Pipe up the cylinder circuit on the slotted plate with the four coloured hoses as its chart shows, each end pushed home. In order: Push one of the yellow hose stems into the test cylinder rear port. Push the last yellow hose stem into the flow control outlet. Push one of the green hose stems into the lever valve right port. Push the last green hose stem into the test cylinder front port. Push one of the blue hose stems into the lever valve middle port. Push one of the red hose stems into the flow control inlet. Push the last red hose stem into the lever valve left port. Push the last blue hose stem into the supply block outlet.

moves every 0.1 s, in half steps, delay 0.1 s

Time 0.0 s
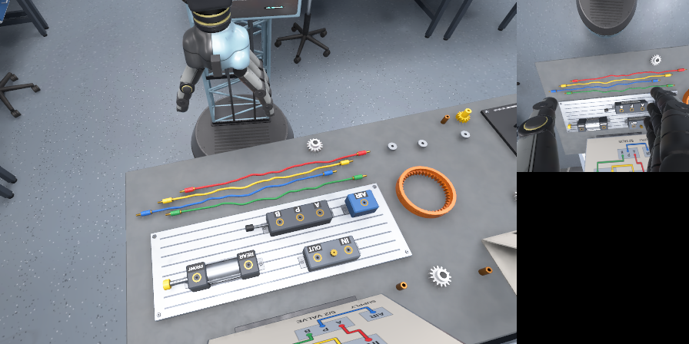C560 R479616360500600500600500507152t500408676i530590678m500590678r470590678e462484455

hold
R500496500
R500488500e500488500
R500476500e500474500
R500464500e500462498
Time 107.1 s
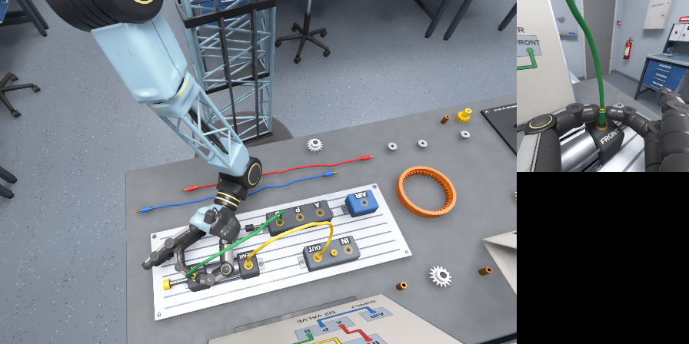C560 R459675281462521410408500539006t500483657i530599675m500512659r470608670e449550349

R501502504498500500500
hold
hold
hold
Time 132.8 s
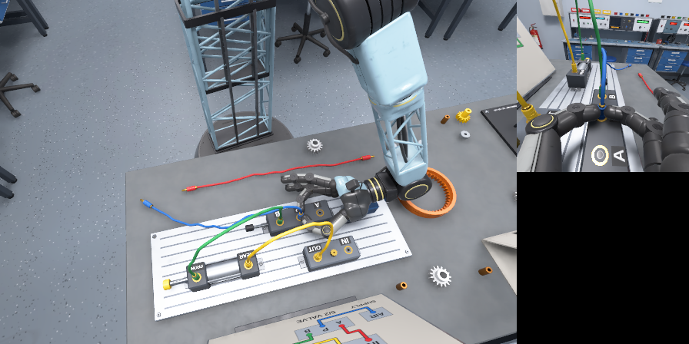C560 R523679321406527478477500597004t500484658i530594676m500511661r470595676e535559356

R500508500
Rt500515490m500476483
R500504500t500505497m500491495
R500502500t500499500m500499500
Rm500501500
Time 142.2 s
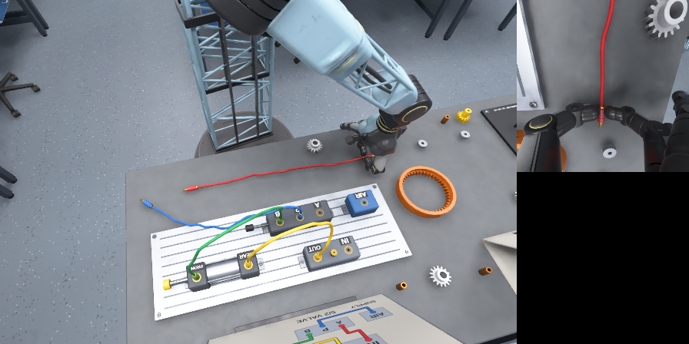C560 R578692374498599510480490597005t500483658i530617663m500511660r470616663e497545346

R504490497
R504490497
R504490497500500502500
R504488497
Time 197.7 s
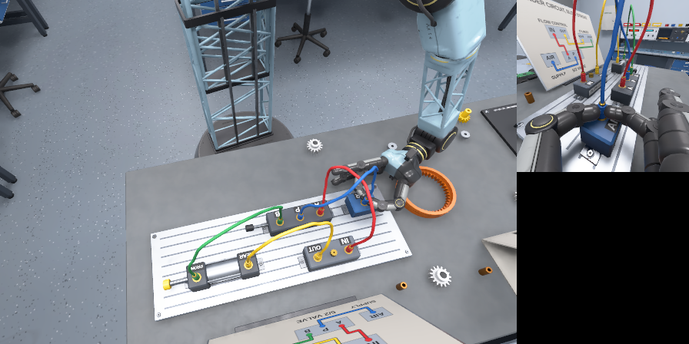C560 R567680331425520437435500576005t500483658i530603674m500512661r470595676e571560381

Rt500499500m500501500
R500500500t500497500i500505497m500504500r500505498
R507498507t500493500i500511493m500508499r500513493
R517494515t500491500i500515490m500511499r500520489
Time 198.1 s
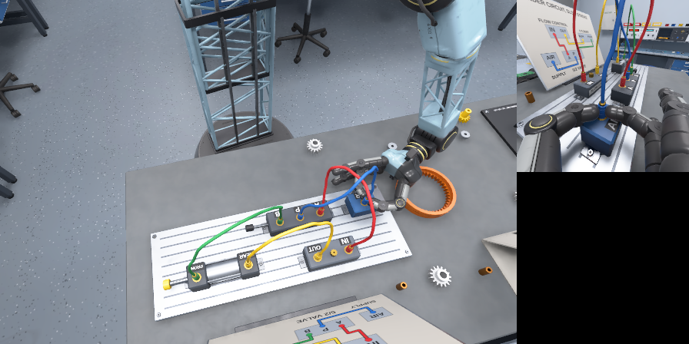C560 R567680331425520437435500576011t500481658i530604673m500515661r470597675e572560381

R522488520t500495499i500515490m500507499r500519488
R522482520t500498500i500512490m500503500r500516489
R517474515i500508493r500510492
R510470510r500506495
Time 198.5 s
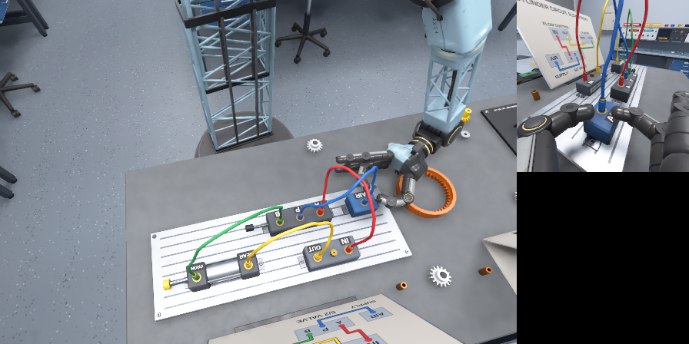C560 R572677335425520437435500576025t500475658i530619662m500523660r470618663e573559383

R505478505r500502498
Rr500503497
Ri500505496
Rr500504496
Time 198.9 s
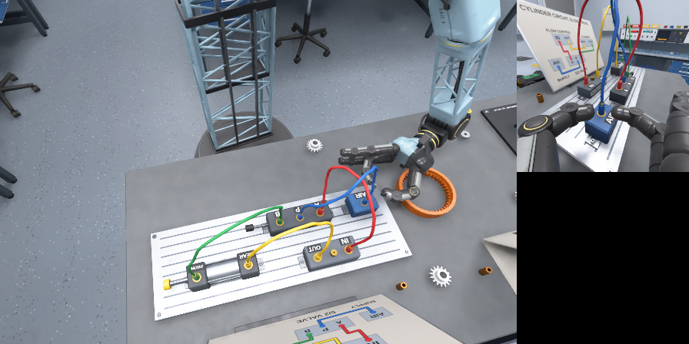C560 R573673336425521437435500576025t500475658i530620661m500523660r470622660e574555383

R502498502t500498500i500505496m500502500
R517486515503500495500t500495500m500505500
R532470528506500491500t500491500m500508500
R546448540510500488500t500489500m500510500
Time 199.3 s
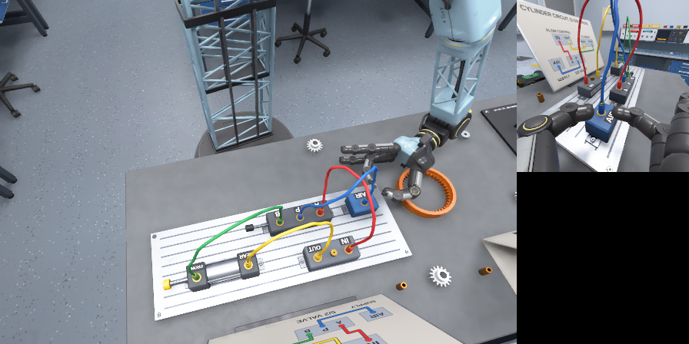C560 R575672338426522437435500576028t500474658i530624658m500525660r470622660e574554384

R552430545512500488500t500491501i500502498m500508501
R549416541513502485500
R539412535513502485500m500503501
R529420525512502488500t500499501
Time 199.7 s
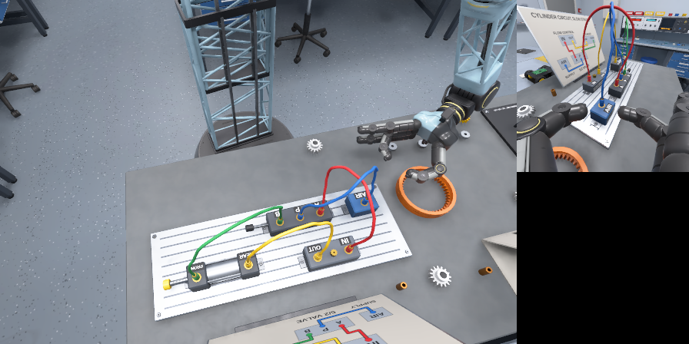C560 R586656347429536439435500576048t500463659i530623659m500535661r470622660e572531385

R520436517508502490500
R510464508505502495500
R502488502
hold
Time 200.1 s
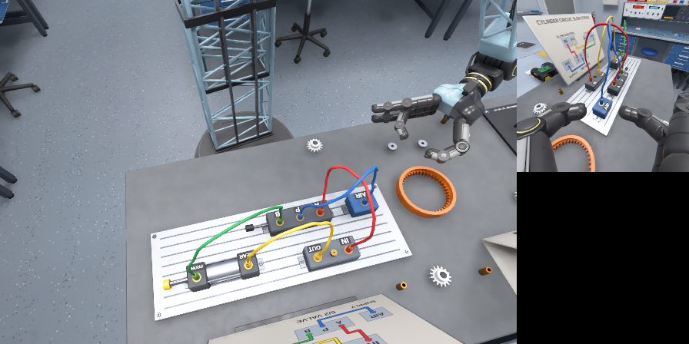C560 R590645351431543442435500576050t500462659i530623659m500536661r470622660e570522385

R500500498500500500500
hold
hold
hold
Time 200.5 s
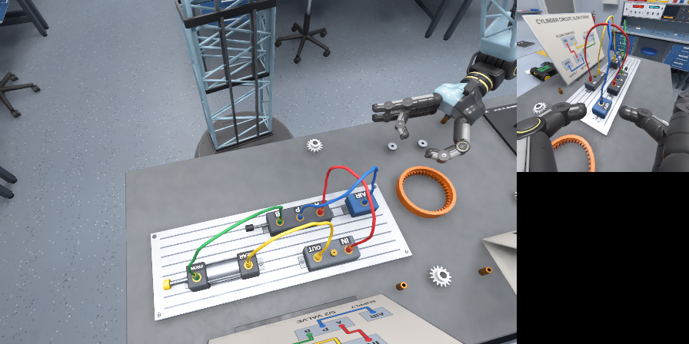C560 R590645351431543442435500576050t500462659i530623659m500536661r470622660e569522385

hold
hold
hold
hold
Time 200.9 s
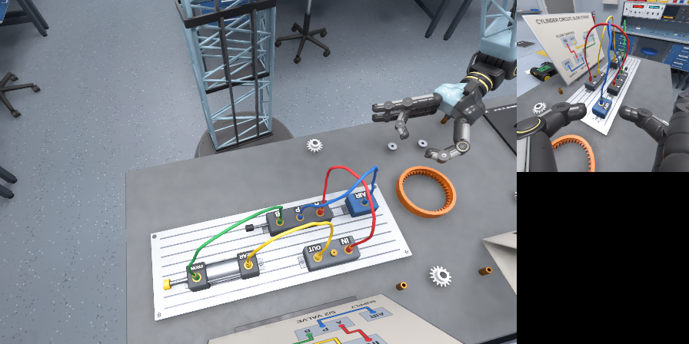C560 R590645350431543442435500576050t500462659i530623659m500536661r470622660e569522385

hold
hold
hold
hold
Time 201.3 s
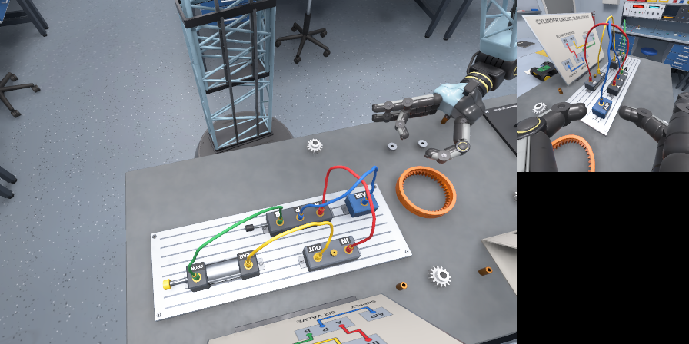C560 R590645350431543442435500576050t500462659i530623659m500536661r470622660e569522385

done
